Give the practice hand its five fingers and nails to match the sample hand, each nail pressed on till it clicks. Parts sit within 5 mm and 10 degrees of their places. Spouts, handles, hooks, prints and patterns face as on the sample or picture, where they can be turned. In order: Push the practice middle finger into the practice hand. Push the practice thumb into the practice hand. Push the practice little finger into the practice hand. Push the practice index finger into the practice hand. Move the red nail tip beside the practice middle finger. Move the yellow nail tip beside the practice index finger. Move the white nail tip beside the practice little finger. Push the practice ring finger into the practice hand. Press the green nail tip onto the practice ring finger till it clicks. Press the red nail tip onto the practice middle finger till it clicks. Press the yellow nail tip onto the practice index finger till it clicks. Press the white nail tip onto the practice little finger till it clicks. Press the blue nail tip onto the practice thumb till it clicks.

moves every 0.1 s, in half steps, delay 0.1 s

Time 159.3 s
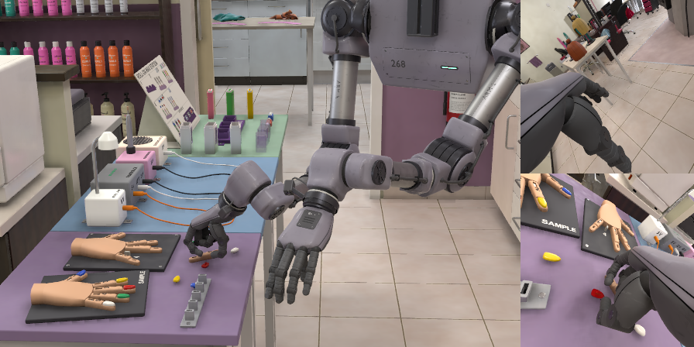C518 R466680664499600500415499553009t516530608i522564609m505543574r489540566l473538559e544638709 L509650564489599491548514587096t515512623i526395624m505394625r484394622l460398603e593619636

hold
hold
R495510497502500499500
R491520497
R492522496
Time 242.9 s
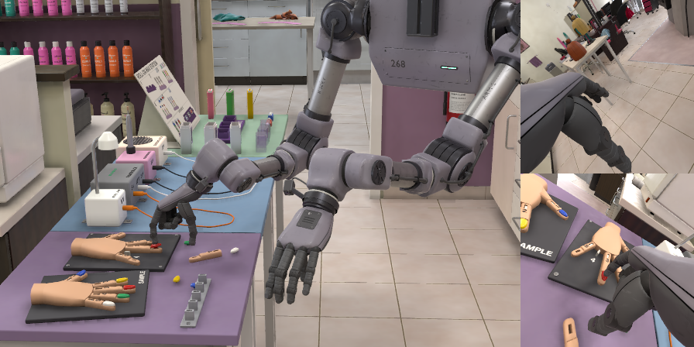C518 R445674679497600491403499525049t515503624i525591625m505543574r489540566l473538560e527637737 L509650564489599491548514587096t515512623i526395624m505394625r484394622l460398603e593619636

R504508501500500506500i500497500
R506508498500500506500i500496501
R506508498500502506500
hold
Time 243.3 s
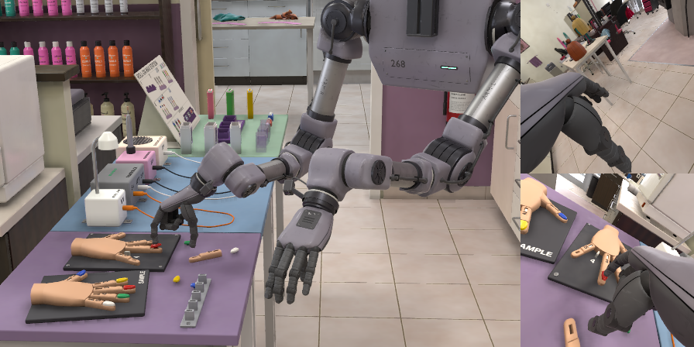C518 R446674679491599491403494525049t515503624i525591626m505543574r489540566l473538560e530638737 L509650564489599491548514587096t515512623i526395624m505394625r484394622l460398603e593619636

R504506501500500500500
Ri500495500
R503506501
hold
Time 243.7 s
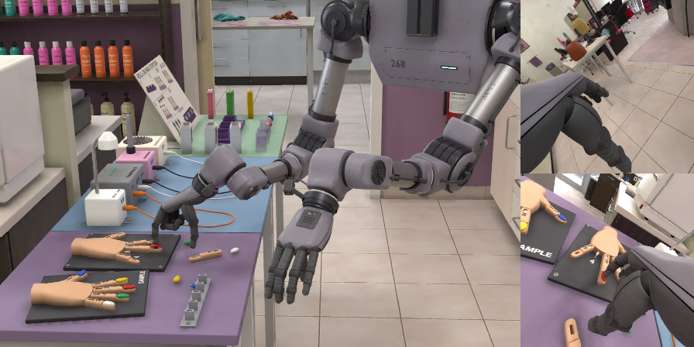C518 R446674679490599491404492525048t515503624i524590626m505543574r489540566l473538560e531638737 L509650564489599491548514587096t515512623i526395624m505394625r484394622l460398603e593619636

Ri500495500
R504506501
R506508500500500500500
hold
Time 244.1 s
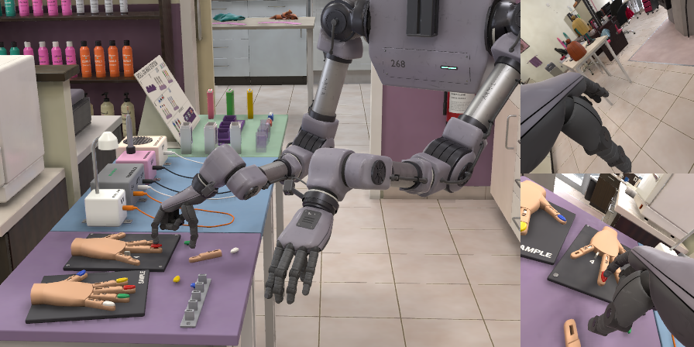C518 R446674679489599491404492525048t515503624i524589625m505543574r489540566l473538560e531638737 L509650564489599491548514587096t515512623i526395624m505394625r484394622l460398603e593619636

R508510499500500500500
R506510500500500500500
R506510500500500500500
R506510500500500500500i500497501
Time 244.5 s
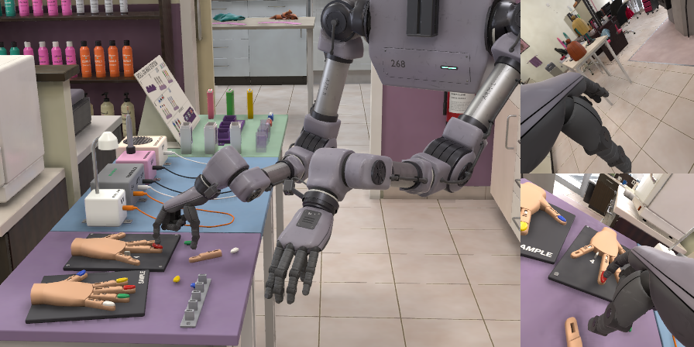C518 R446675679487599491404490526046t515503624i524586625m505543574r489540566l473538560e533638737 L509650564489599491548514587096t515512623i526395624m505394625r484394622l460398603e593619636

R504508501500500500500i500500501
R503508503500500500500i500501501
R503508503500500500500i500503500
R503508501i500505500
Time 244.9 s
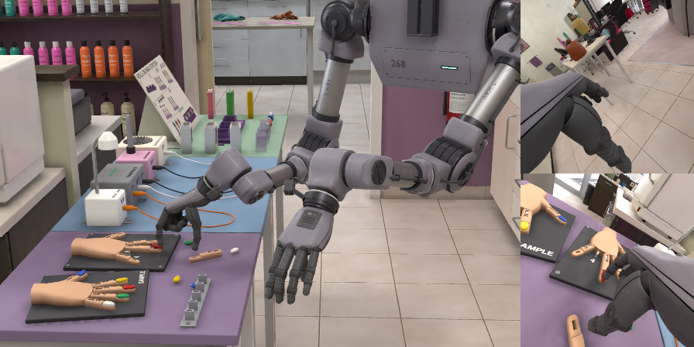C518 R447675679485599491404488526046t515503624i524584626m505543574r489540566l473538560e534638737 L509650564489599491548514587096t515512623i526395624m505394625r484394622l460398603e593619636

Ri501506500
hold
Ri501507499
hold
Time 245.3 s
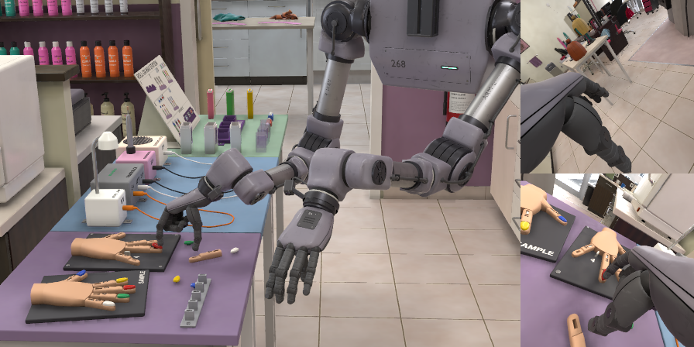C518 R447675679485598491404488526046t515503624i524586626m505543574r489540566l473538560e534639737 L509650564489599491548514587096t515512623i526395624m505394625r484394622l460398603e593619636

Ri501507499
R501506502i501507500
Ri501508500
R501504502
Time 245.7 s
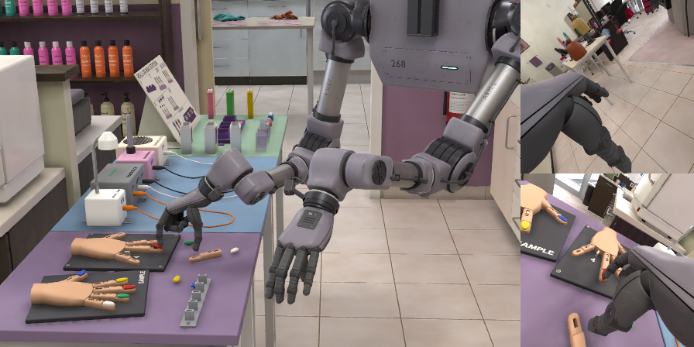C518 R448676679485598491404488526047t515503624i524588626m505543574r489540566l473538560e535639737 L509650564489599491548514587096t515512623i526395624m505394625r484394622l460398603e593619636

R501502502i501508499
Ri500503499
R502500499500500500500i500500499
Ri500499500
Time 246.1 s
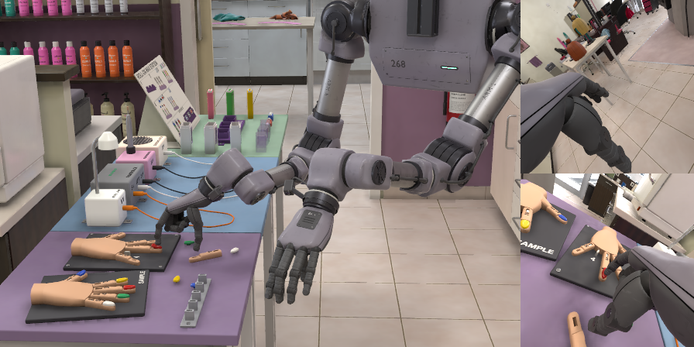C518 R448676679486599491404488526050t515503624i525594625m505543574r489540566l473538560e535639737 L509650564489599491548514587096t515512623i526395624m505394625r484394622l460398603e593619636

R502498499i500497501
Ri500497501
Ri500497500
R502498499i500498500
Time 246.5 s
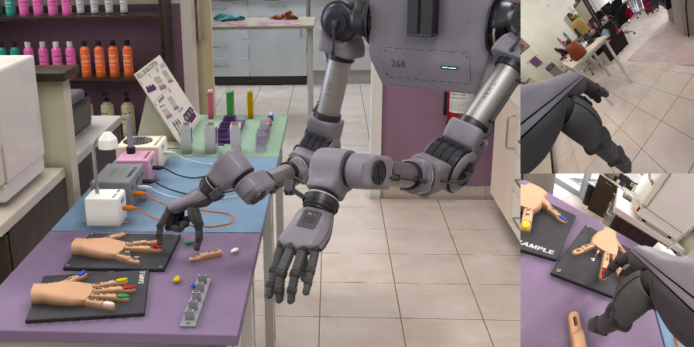C518 R448675679486599491404488526048t515503624i524590626m505543574r489540566l473538560e535639737 L509650564489599491548514587096t515512623i526395624m505394625r484394622l460398603e593619636

hold
R500498500
hold
R498496501
hold
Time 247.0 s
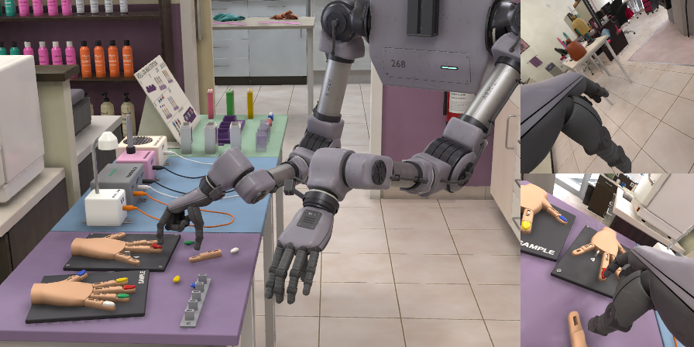C518 R448675679486599491404488526048t515503624i524589626m505543574r489540566l473538560e535639737 L509650564489599491548514587096t515512623i526395624m505394625r484394622l460398603e593619636

R500498500
hold
hold
R504486499501500497500
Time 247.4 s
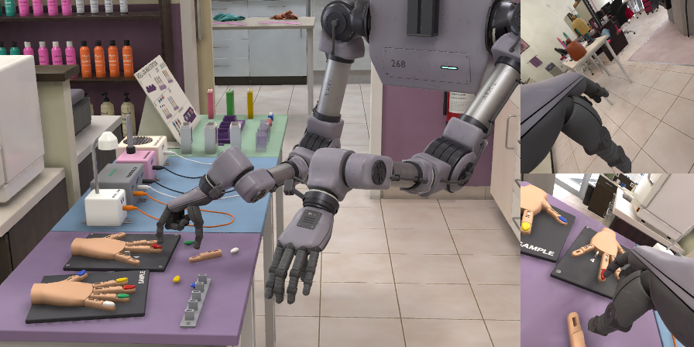C518 R448674679486599491404488526048t515503624i524589626m505543574r489540566l473538560e535639737 L509650564489599491548514587096t515512623i526395624m505394625r484394622l460398603e593619636

R508472498502500493500
R511468496501500489500
R512472498501500489500
R508482499500500494500
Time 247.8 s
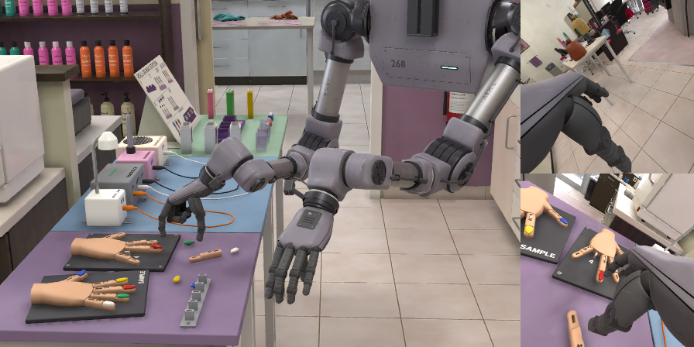C518 R451668679492599492403494526048t515503624i524589626m505543574r489540566l473538560e533638736 L509650564489599491548514587096t515512623i526395624m505394625r484394622l460398603e593619636

hold
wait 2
Rt505503501i500503500m500500501
Rt531520499i502515497m500499515r500500507l500500501
Rt552546487i504536487m500529545r500508533l501499513
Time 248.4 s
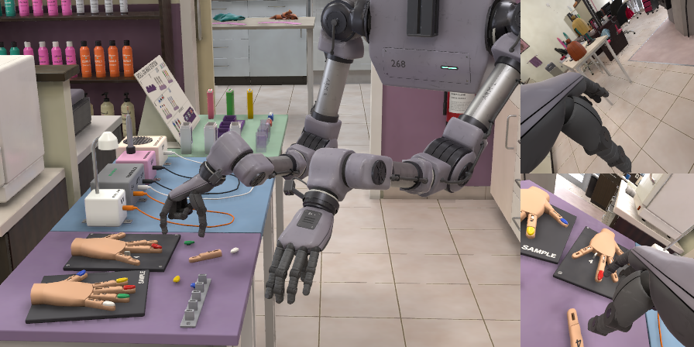C518 R451668679493599492403495526047t519505625i525591626m505543575r489540566l473538560e533638736 L509650564489599491548514587096t515512623i526395624m505394625r484394622l460398603e593619636

Rt549568468i504540480m500582543r497549553l496522540
Rt516575455i504531480m500601513r492593532l487565537
Rt487558462i502516488m500575485r492591499l483581510
Rt480531480i501509491r495553480l488558488
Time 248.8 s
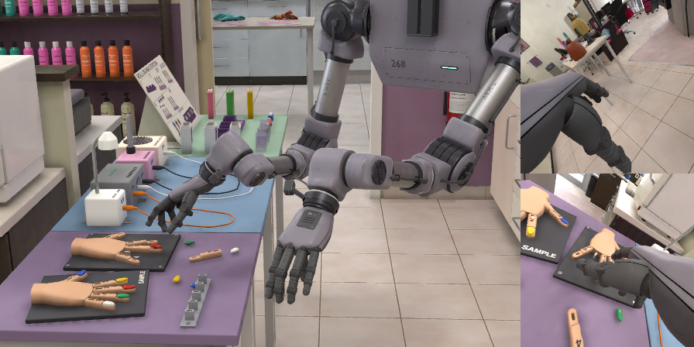C518 R451668679493599492403495526035t574584587i529635605m505632619r484609620l465579605e533638736 L509650564489599491548514587096t515512623i526395624m505394625r484394622l460398603e593619636

Rt488510496i500503497m500507495r498515488
Rt495497506i499494505m500481511r501494504l499503498
Rt493489513i498482515m500424515r505446518l505477513
Rt486483515i497477517m500397477r508406492l514435507
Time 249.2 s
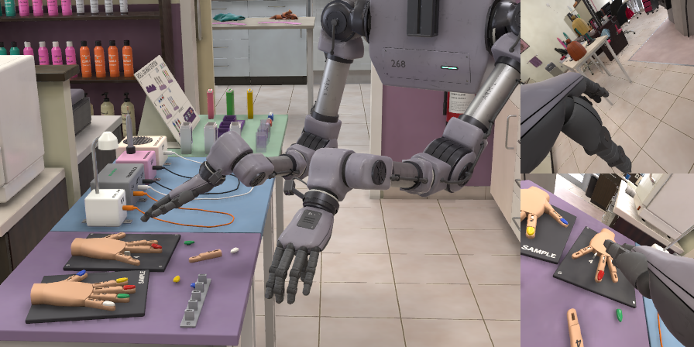C518 R451667679493599492403495526020t556600580i529636604m505634617r481633608l457617591e533638736 L509650564489599491548514587096t515512623i526395624m505394625r484394622l460398603e593619636

Rt479482513m500422443r507414452l516422472
Rt484489507i499491505m500469445r503455444l510448452
Rt490493502i499492504l503484460
Rt496496501m500501493
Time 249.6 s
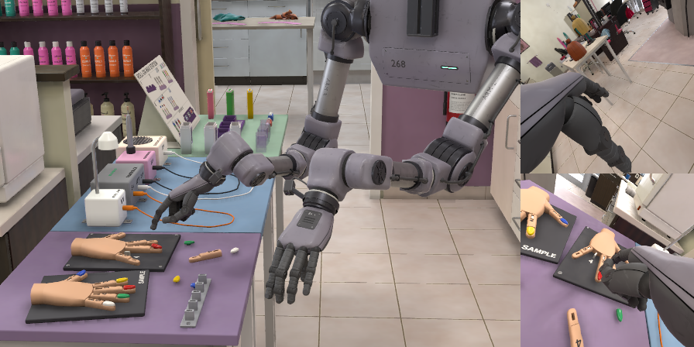C518 R451668679493599492403495526000t536581594i527615619m505540568r489536568l473536563e533638736 L509650564489599491548514587096t515512623i526395624m505394625r484394622l460398603e593619636

Rt498497500r500501494l500500495
Rt500499500i500501500m500499500
Rt509504499i501509496m500498517r500499503l500500501
Rt518512494i502522487m500523553r500505536l501498514
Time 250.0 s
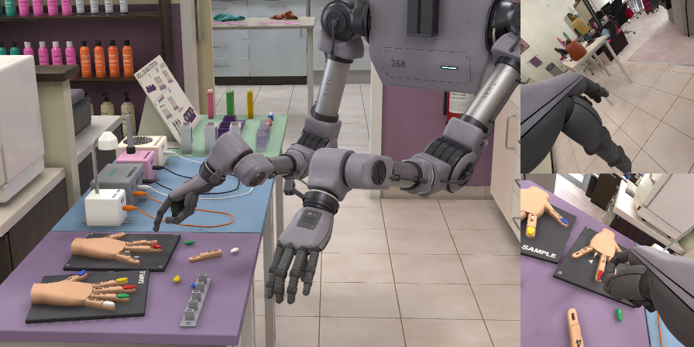C518 R451668679493599492403495526000t534578594i527612621m505540566r489537560l473536554e533638736 L509650564489599491548514587096t515512623i526395624m505394625r484394622l460398603e593619636

Rt520518488i503524482m500580556r497549560l497519543
Rt514520482i503522481m500612516r492597538l487565543
Rt501516485m500582489r491596502l483582517
Rt499508491
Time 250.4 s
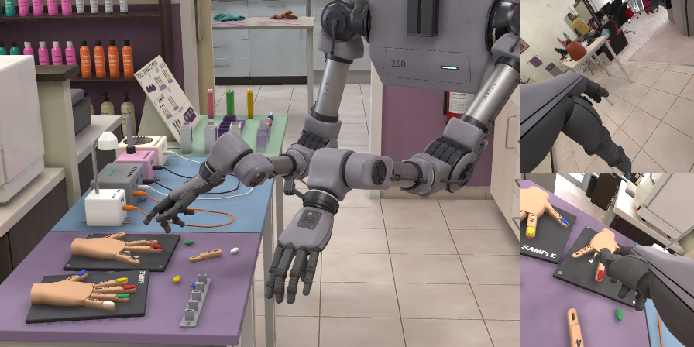C518 R451668679493599492403495526022t558599580i530640601m505632619r484607621l466575606e533638736 L509650564489599491548514587096t515512623i526395624m505394625r484394622l460398603e593619636

Rt499501498i500497502m500504497
Rt502491506i497476520m500478513r501495504l499504497
Rt497478512i494445530m500431513r504455518l504481510
Rt486465512i492422523m500406479r508413498l513440506
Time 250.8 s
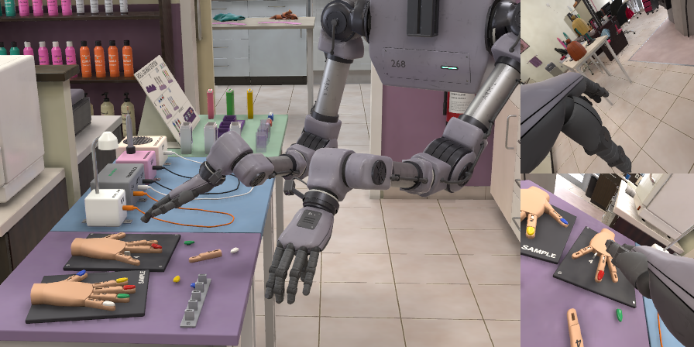C518 R451668679493599492403495526016t556599579i528628611m505631619r481634607l457615592e533638736 L509650564489599491548514587096t515512623i526395624m505394625r484394622l460398603e593619636

Rt473457504i493430506m500429455r507415460l515428480
Rt470461495m500469454r503451447l510447460
Rt481478494
Rt491491496m500498493
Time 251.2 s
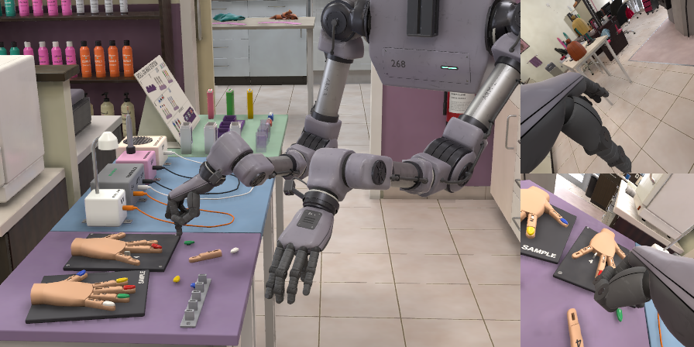C518 R451668679493599492403495526000t531552586i520541622m505545578r489540572l473538571e533638736 L509650564489599491548514587096t515512623i526395624m505394625r484394622l460398603e593619636

Rt493495497i501511504r500500497l500499494
R498500501501504502500t494495497l500500496
R492502501502514508500t494494496i501513505l500501497
R489504499504522511500t495495496l500501498
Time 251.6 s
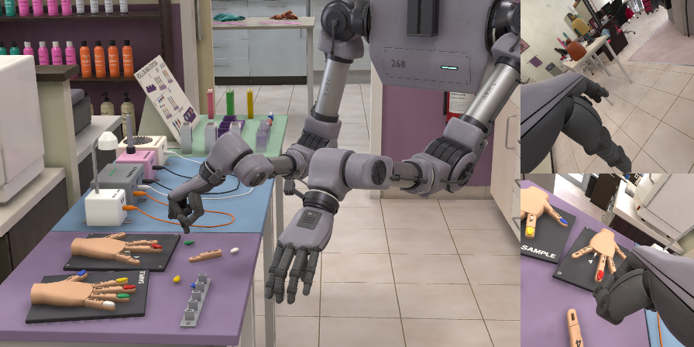C518 R451668679491599492404494528000t531548585i519536620m505543575r489540566l473537561e533639734 L509650564489599491548514587096t515512623i526395624m505394625r484394622l460398603e593619636

R487504500506526513500t495495496i501515506
R485504500509528514500t496495496
R485504499509530516500t496494496i501516506
R485504499509530516500i501517507
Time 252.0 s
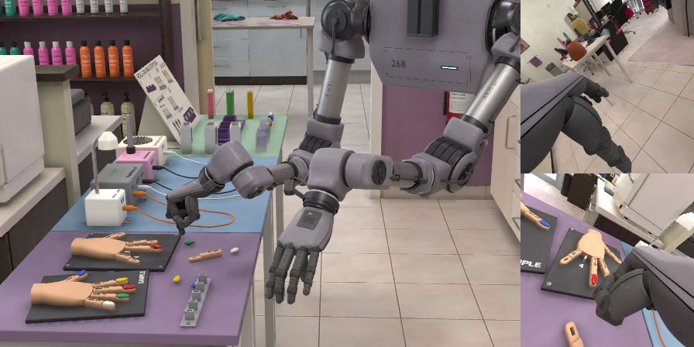C518 R447668679481598500413483546000t531548585i519535619m505543575r489540566l473538559e534639725 L509650564489599491548514587096t515512623i526395624m505394625r484394622l460398603e593619636

R483504499509530514500t496493496
R483504499511528513500
R483504499512528513500t496493496i501515506
R485504499512528511500t497497497i501506502
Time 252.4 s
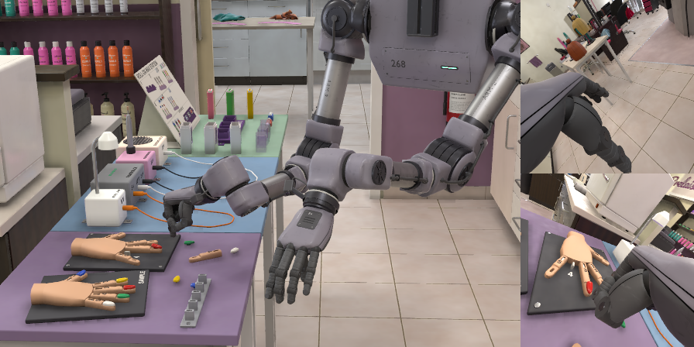C518 R443669679472595513427470562000t528542582i520548625m505543575r489540566l473538559e531637715 L509650564489599491548514587096t515512623i526395624m505394625r484394622l460398603e593619636

R483504499512528511500t498500499i500501500
R482504497514530510500t498500499i500499500
R482504497514528510500t498501499
R482504497513526508500t498501499
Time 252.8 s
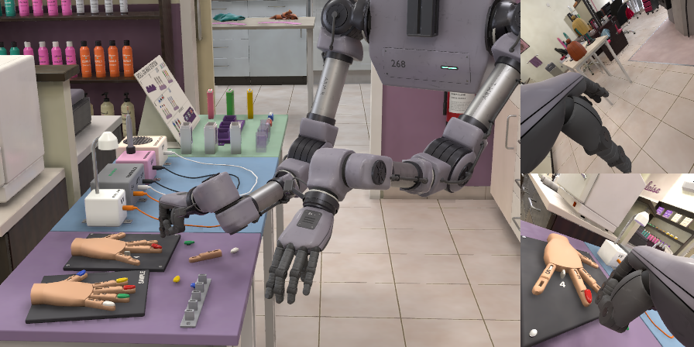C518 R439670680469590529446458573000t526541581i520548625m505543575r489540566l473538559e525633704 L509650564489599491548514587096t515512623i526395624m505394625r484394622l460398603e593619636

R485504499511522507500t498501499
R489502499508516506500t497501499
Ri500499500
Rt498501499
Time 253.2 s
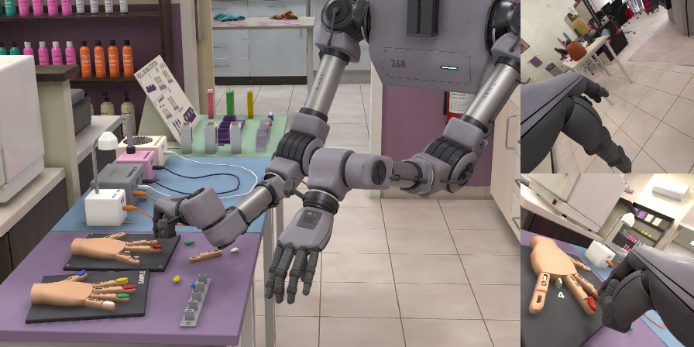C518 R436670680469586540459450576000t523543581i521549625m505543575r489540566l473538559e519628697 L509650564489599491548514587096t515512623i526395624m505394625r484394622l460398603e593619636

hold
Rt499501500
R500504500
R500510500i500501500
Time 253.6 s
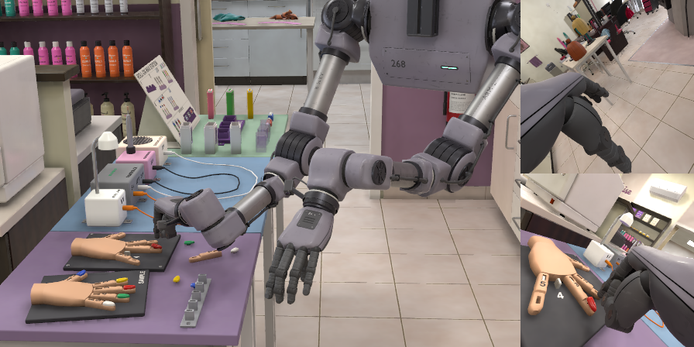C518 R437670680469586540459450576000t521544580i520547624m505543575r489540566l473538559e520628697 L509650564489599491548514587096t515512623i526395624m505394625r484394622l460398603e593619636

R500514500
R500514500499502498500
R500510500i500502501
Ri500502501
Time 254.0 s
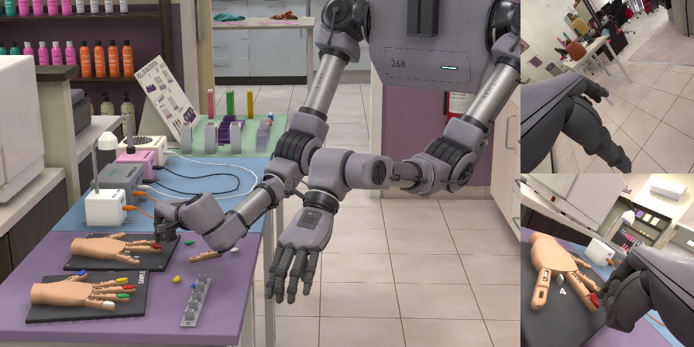C518 R437673680470587540459451577000t521544581i520545624m505543575r489540566l473538559e519628696 L509650564489599491548514587096t515512623i526395624m505394625r484394622l460398603e593619636

hold
R500500500
hold
R500502500
R500504500501500502500
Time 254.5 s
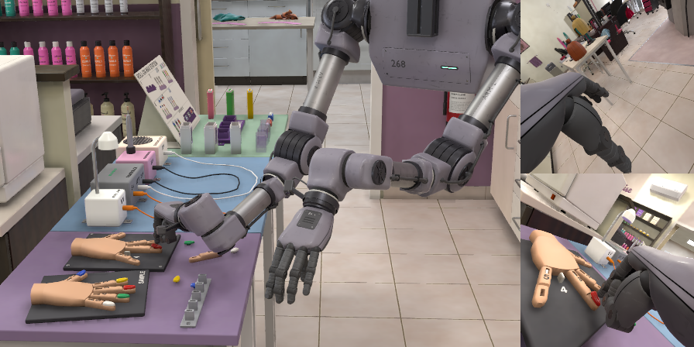C518 R437674680470587540459451577000t521544581i520547625m505543575r489540566l473538559e519628696 L509650564489599491548514587096t515512623i526395624m505394625r484394622l460398603e593619636

R499504498
R499504498
R500504500500498500500
hold
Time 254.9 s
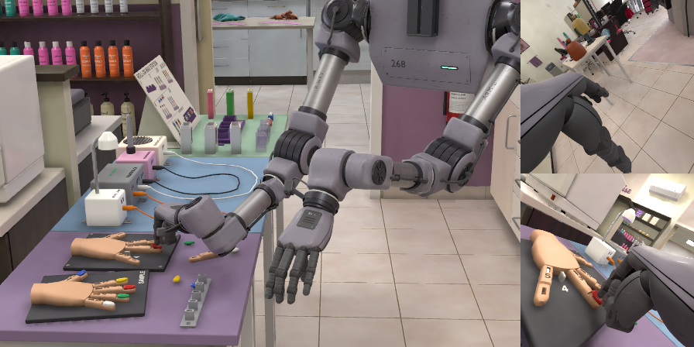C518 R436674680469586540459450576000t521544581i520547625m505543575r489540566l473538559e519628696 L509650564489599491548514587096t515512623i526395624m505394625r484394622l460398603e593619636

hold
hold
hold
R502502499
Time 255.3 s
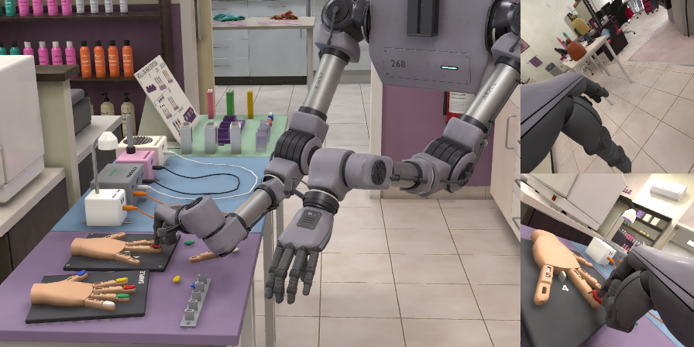C518 R437675680469586540459450576000t521544581i520548625m505543575r489540566l473538559e519628696 L509650564489599491548514587096t515512623i526395624m505394625r484394622l460398603e593619636

R504502499
R504502501i500498499
R504502501
hold
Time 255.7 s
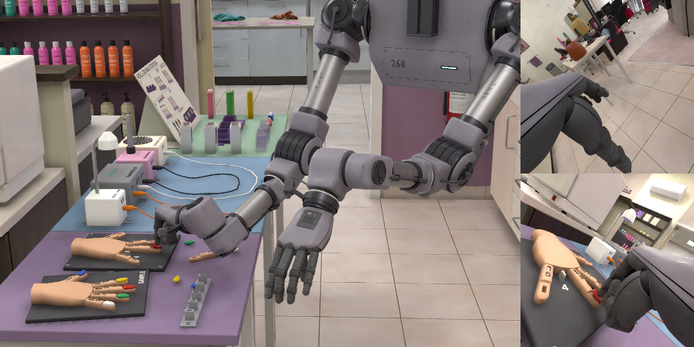C518 R437675680469586540459450576000t521544581i520548625m505543575r489540566l473538559e520628696 L509650564489599491548514587096t515512623i526395624m505394625r484394622l460398603e593619636

R502502499i500499500
Ri500500501
Ri500499500
R500502500i500497499
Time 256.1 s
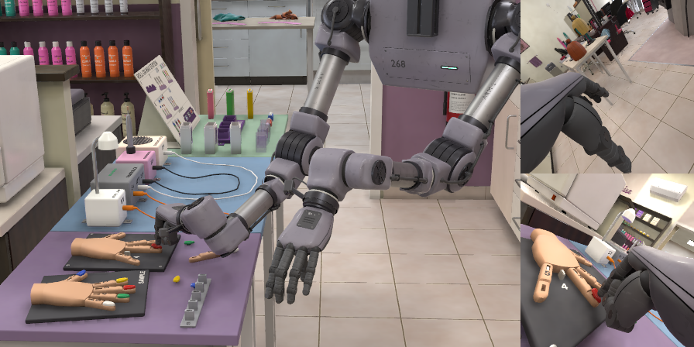C518 R437675680469586540459450576000t521544581i520548625m505543575r489540566l473538559e520628696 L509650564489599491548514587096t515512623i526395624m505394625r484394622l460398603e593619636

Ri500496499
R500500500
R500498500
R500492500
R500482500
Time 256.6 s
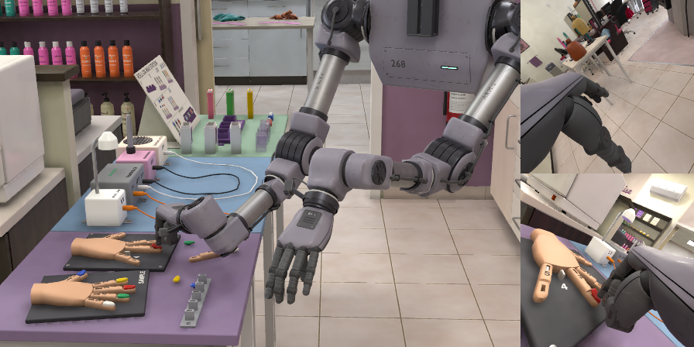C518 R438674680469586540458450576000t521544581i520545624m505543575r489540566l473538559e520628697 L509650564489599491548514587096t515512623i526395624m505394625r484394622l460398603e593619636

R504480492494502502500i500501501
R510484478485506500500i500502501
R516488464475510502500
R519492454467510502500
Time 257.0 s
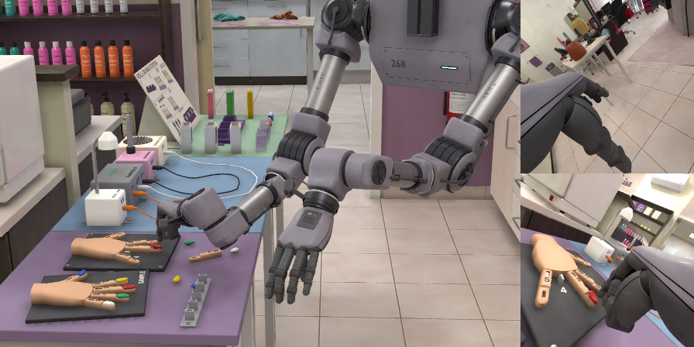C518 R439671675470590532462458583000t521544581i520547624m505543575r489540566l473538559e521628695 L509650564489599491548514587096t515512623i526395624m505394625r484394622l460398603e593619636

R520496456467508502500
R518498463471508503500
R511500475482506504500
R505500488492502502500
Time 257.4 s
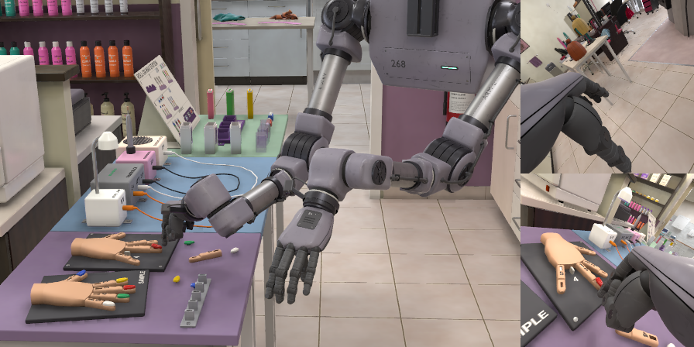C518 R443670667469594515468475591000t521544581i520547624m505543575r489540566l473538559e524628693 L509650564489599491548514587096t515512623i526395624m505394625r484394622l460398603e593619636

hold
hold
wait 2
Rt502502501i500506502
Rt514514507i503532505m500500515r500499506l500500501
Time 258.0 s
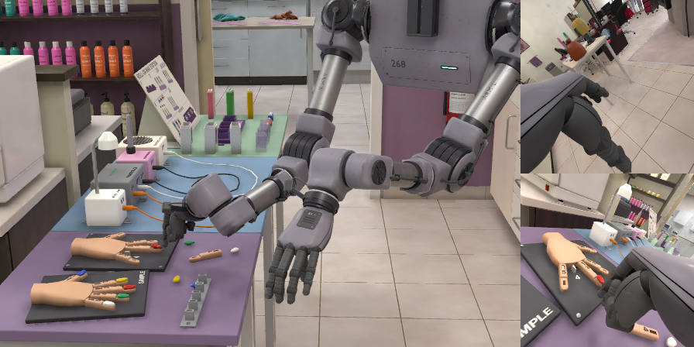C518 R443670666469594514468476592000t521544581i520548625m505543575r489540566l473538559e524628693 L509650564489599491548514587096t515512623i526395624m505394625r484394622l460398603e593619636

Rt526529508i506564497m500529545r500509533l501499513
Rt530540501i508577479m500582543r497550553l496522540
Rt522542490i507564468m500601512r492594531l487565537
Rt508532486i504535474m500575485r491594495l483581511
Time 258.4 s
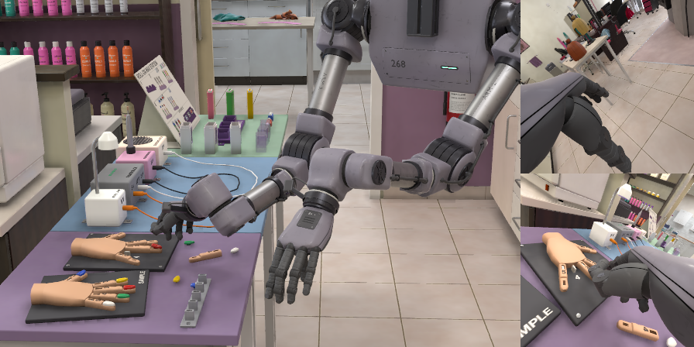C518 R443670666469594514468476592023t557585586i528627613m505618624r486588622l469560601e524628693 L509650564489599491548514587096t515512623i526395624m505394625r484394622l460398603e593619636

Rt498519489l488558488
Rt496507496i501504495m500506495
Rt497497504i500498502m500476514r501494504l499503497
Rt495489512i498485512m500420512r505446522l504482511
